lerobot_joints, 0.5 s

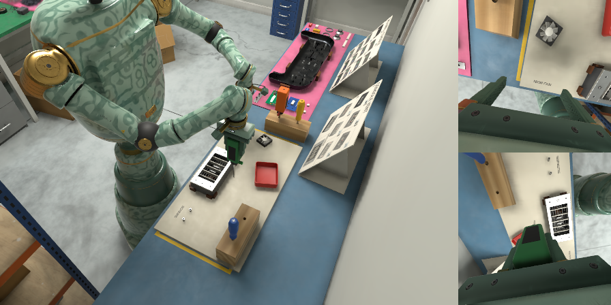R joints 50 -11 -31 73 122 165 53, 493 -13 254, 0 0 -100, -100 0 0, 42. L joints 27 49 -44 107 87 -110 76, 378 295 122, 0 0 -100, 0 -100 0, 110. Torso joints 459. Base. Camera 803 -659 1057, -30 59 -75, 89 46 1
{"right_j1.pos": 49.7, "right_j2.pos": -10.8, "right_j3.pos": -31.0, "right_j4.pos": 73.3, "right_j5.pos": 122.4, "right_j6.pos": 164.8, "right_j7.pos": 52.7, "right_grip.pos": 38, "left_j1.pos": 26.5, "left_j2.pos": 49.4, "left_j3.pos": -43.5, "left_j4.pos": 107.3, "left_j5.pos": 86.9, "left_j6.pos": -109.7, "left_j7.pos": 76.2, "left_grip.pos": 100, "t1.pos": 458.8, "forward.pos": 0.0, "left.pos": 0.0, "turn_left.pos": 0.0}

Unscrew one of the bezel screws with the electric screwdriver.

{"right_j1.pos": 48.9, "right_j2.pos": -14.1, "right_j3.pos": -47.4, "right_j4.pos": 78.0, "right_j5.pos": 136.0, "right_j6.pos": 162.1, "right_j7.pos": 75.4, "right_grip.pos": 29, "left_j1.pos": 26.5, "left_j2.pos": 49.4, "left_j3.pos": -43.5, "left_j4.pos": 107.3, "left_j5.pos": 86.8, "left_j6.pos": -109.6, "left_j7.pos": 76.2, "left_grip.pos": 100, "t1.pos": 458.9, "forward.pos": 0.0, "left.pos": -0.1, "turn_left.pos": 0.0}
